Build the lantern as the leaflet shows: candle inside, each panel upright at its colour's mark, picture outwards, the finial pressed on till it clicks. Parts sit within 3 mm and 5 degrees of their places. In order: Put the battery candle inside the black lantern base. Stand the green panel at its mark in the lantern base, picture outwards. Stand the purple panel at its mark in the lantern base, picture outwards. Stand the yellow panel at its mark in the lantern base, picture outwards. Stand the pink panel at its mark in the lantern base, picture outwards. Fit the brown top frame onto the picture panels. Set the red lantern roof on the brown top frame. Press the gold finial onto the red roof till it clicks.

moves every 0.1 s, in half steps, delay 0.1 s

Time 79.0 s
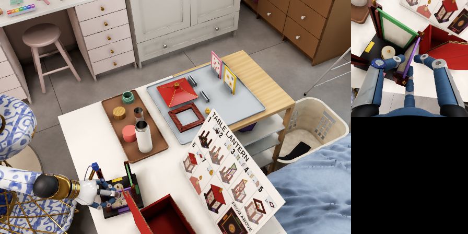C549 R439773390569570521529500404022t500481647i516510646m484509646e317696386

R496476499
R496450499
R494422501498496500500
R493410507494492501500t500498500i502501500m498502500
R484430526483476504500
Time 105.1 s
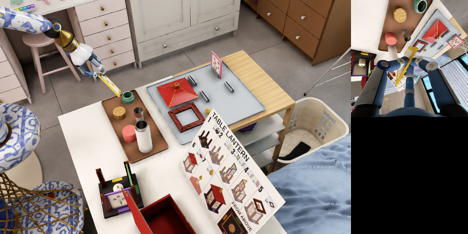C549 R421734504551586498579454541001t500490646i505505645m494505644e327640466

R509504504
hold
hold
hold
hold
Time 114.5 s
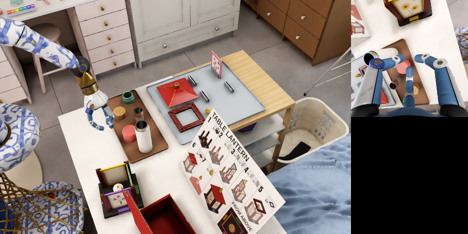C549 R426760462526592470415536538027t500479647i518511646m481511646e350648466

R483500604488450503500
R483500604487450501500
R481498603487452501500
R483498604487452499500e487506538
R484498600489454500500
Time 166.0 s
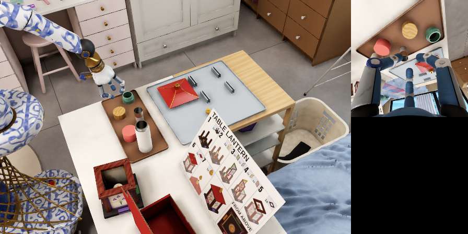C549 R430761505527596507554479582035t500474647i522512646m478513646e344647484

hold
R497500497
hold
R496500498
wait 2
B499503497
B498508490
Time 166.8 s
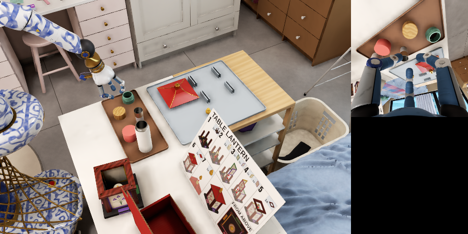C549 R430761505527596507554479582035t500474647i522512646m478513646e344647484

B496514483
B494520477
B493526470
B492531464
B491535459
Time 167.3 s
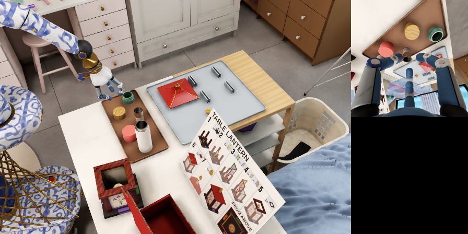C549 R428761503528596505560479577035t500474647i522512646m478513646e341647488

B489538455
B489542450
B488545447
B488547445
B488548444
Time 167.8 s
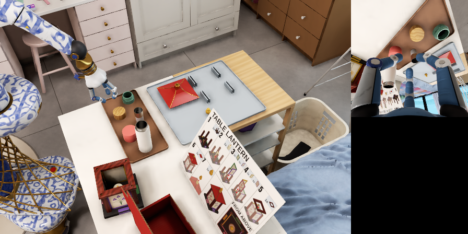C549 R422761499528596500573479565035t500474647i522512646m478513646e335647499

B488549443
B488549443
B488547445
B489545447
B489542451
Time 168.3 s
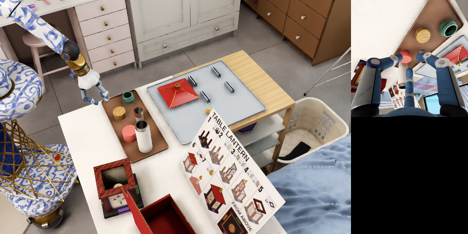C549 R415761495527596494585479548035t500474647i522512646m478513646e330647513

B490539455
B490535459
B492530464
B493526469
B494520476
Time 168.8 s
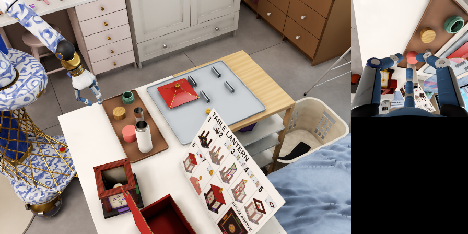C549 R410761493526596490591479535035t500474647i522512646m478513646e328647525

B496514483
B498509490
B499505495
B502507493
B505514485
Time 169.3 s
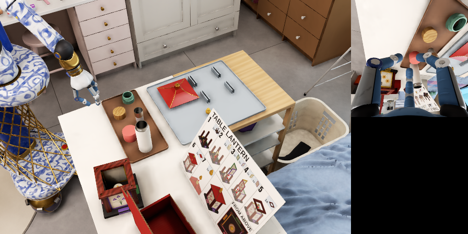C549 R408761493526596488593479530035t500474647i522512646m478513646e328647530

B509525475
B513534465
B516542456
B519549449
B521555443
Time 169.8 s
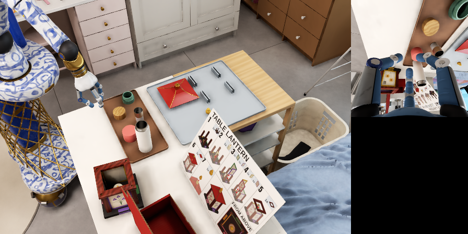C549 R412761490525596485596478519035t500474647i522512646m478513646e337647534

B523560437
B527564434
B527565433
B526565432
B526563433
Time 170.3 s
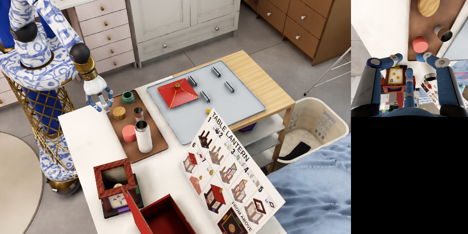C549 R423761481520596480598479496035t500474647i522512646m478513646e363651539

B525561436
B523556441
B520551447
B518545453
B514538461
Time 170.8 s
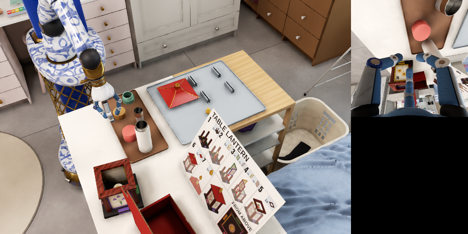C549 R430762471515596476594479475035t500474647i522512646m478513646e384650541

B511529469
B507520479
B503511489
hold
hold
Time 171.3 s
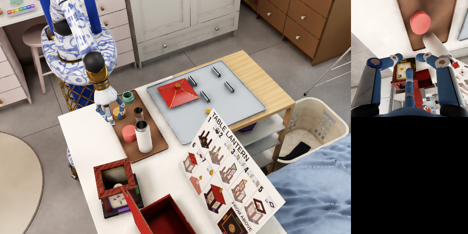C549 R432762467513596475592479467035t500474647i522512646m478513646e393650540

hold
hold
hold
hold
R513502517501500498500
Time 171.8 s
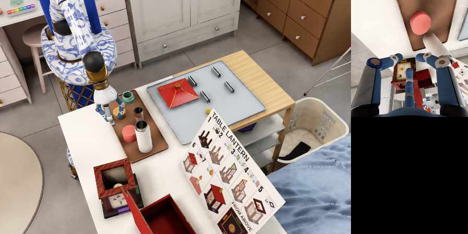C549 R431761467513596475592479467035t500474647i522512646m478513646e393650540

R530506537504500498500
R547510557506500499500
R558514567506500499500
R563514576507498498500
R565514580507498498500
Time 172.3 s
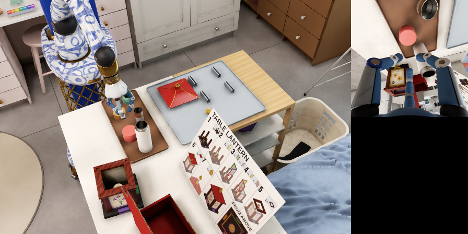C549 R442764479514597479592479466035t500474647i522512646m478513646e397650544

R565514580507498498500
R567514578507498498500
R567514578507498498500
R565514580507498498500
R565514580507498498500
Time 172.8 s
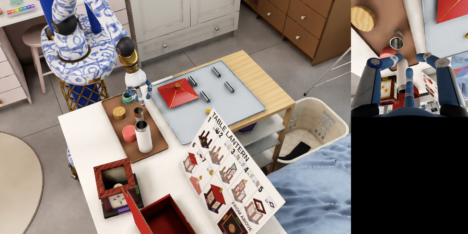C549 R460768501517597484592479466035t500474647i522512646m478513646e404650550

R565514577508498499500
R567514578509498501500
R567514578508498503500
R568514580509498509500
R567514578511500513500
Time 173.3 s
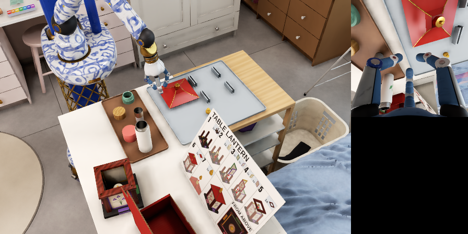C549 R478772522515598491593483466035t500474647i522512646m478513646e414653556

R563512573511500515500
R558512567510500517500
R545508550508500513500e545534520
R528506533504500508500
R516502519502500504500
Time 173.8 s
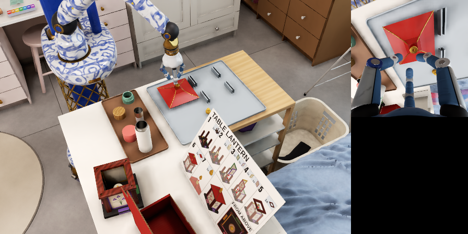C549 R492775539502600499594498465035t500474647i522512646m478513646e428662561

R507502510503500502500
hold
R500500500
hold
hold
hold
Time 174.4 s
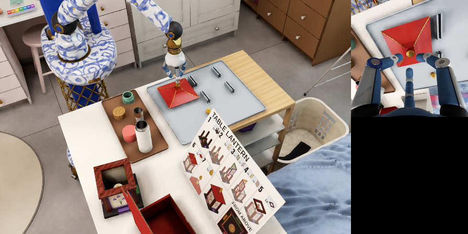C549 R494775541500600501594500465035t500474647i522512646m478513646e430665562

hold
R501498498
hold
R501498498
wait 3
R501516498498500499500
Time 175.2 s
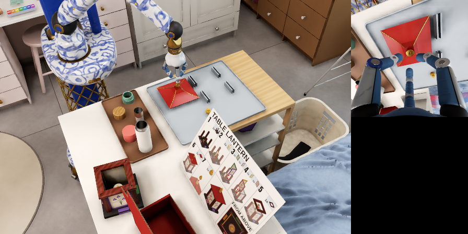C549 R494775540500600501594500465035t500474647i522512646m478513646e430665562

R504534498
R504546498
R501550498
R500542500
R500530500
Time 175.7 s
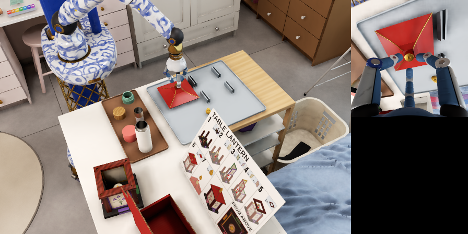C549 R494784540500600500594500465035t500474647i522512646m478513646e434669561

R500516500
hold
hold
Rt500503500i498499500m502499500
Rt500505500i496498500m504498500
Rt500505500
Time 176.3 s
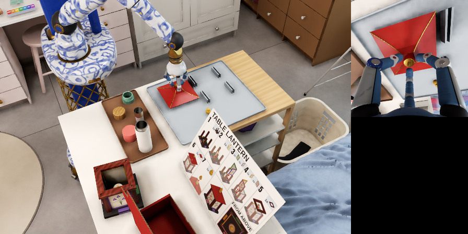C549 R494788540500600500594500465033t500476647i521512646m478513646e436671560

Rt500505500i496498500m504498500
Rt500505500i496498500m504498500
Rt500505500i496498500m504498500
Rt500501500i496498500m504498500
Ri501500500m504498501
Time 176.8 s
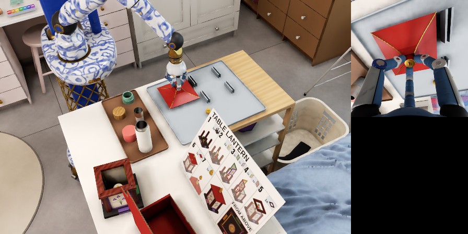C549 R494788540500600500594500465021t500482647i516510647m484510647e435671560

Rt500507497i493495496m506496497
Rt500519491i479488487m519489488
Rt500523487i473484482m524486482
Rt500522488
hold
Rt500520489m523485484
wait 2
R500478500
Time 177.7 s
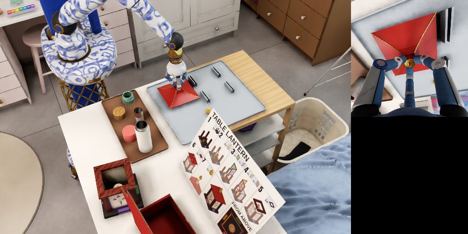C549 R494788540500600500594500465017t500484646i515509646m486509646e436671560

R497456498498502499500
R483444483495506489500
R469442468493512480500t500522488i474483482m524485482
R459444455491516476500t500524485i471482478m527483478
R455448450491518476500t500527483i468480474m530481475
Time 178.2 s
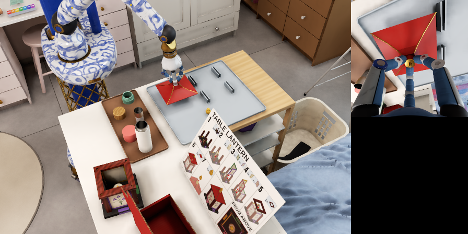C549 R491776535510599496591489460017t500484646i515509646m486509646e428662561

R453448443493520480500t500528483i467479473m531481474
R449446438495522484500
R447444437497522488500t500528482
R447442437497522490500
R450442436496524492500
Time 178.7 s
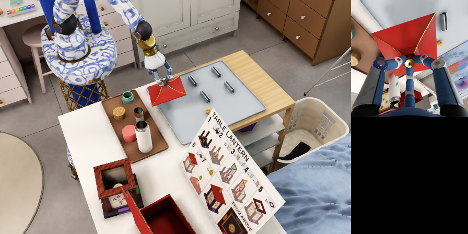C549 R478762519525596486579472445017t500484646i515509646m487509646e410649561

R448442435496524492500
R447442437494524491500
R449442438494524491500
R452444440494522491500
R454450444496520492500
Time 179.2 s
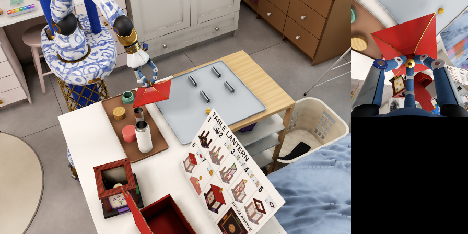C549 R464747502529593476562463431017t500484646i515509646m487509646e397643563

R465462457496516495500
R477474471498512496500
R491486486497506498500
R496494495
hold
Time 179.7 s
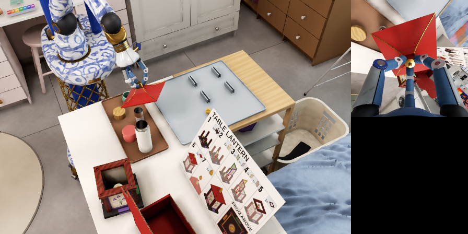C549 R458739494530591471553459426017t500484646i515509646m487509646e390641564

hold
Rm530480474
B500497501
B499493504
B498488507
B497483510
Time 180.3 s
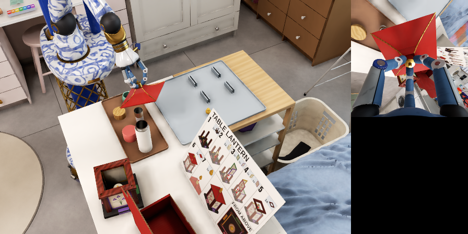C549 R457739494530591471553459426017t500484646i515509646m486508646e389641564

B496478512
B495473515
B495468517
B495464519
B494460522
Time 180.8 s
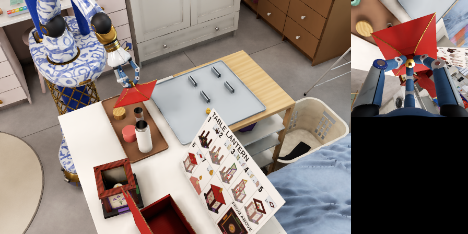C549 R448739495531591472557459429017t500484646i515509646m486508646e379641561

B493457524
B493453526
B493451527
B493448529
B492446530
